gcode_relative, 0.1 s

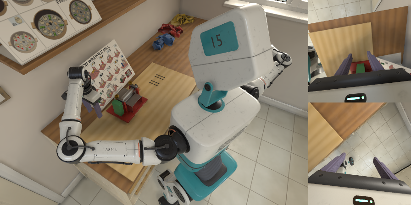R 362 -503 1037, 0 0 -100, -41 -91 0, 112. L 461 372 1049, -1 0 -100, 92 39 0, 60. Base. Camera -154 427 1773, 52 -37 -77, -58 -82 0

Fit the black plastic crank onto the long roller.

M2
